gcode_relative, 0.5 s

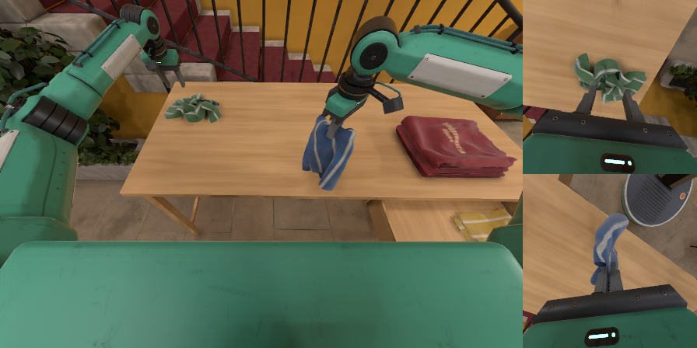R 484 -198 1067, -1 1 -100, -67 74 1, 4. L 803 345 1024, 21 0 -98, 0 100 0, 50. Base. Head 0 57. Camera 126 0 1417, 54 0 -84, 0 -100 0

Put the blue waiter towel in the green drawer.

T1 G91 G1 X-11.5 Y-25.6 Z-0.1 A-0.1 B-0.1 C-5.6 S2.7
T2 G91 G1 X0.1 Y-0.4 Z0.0
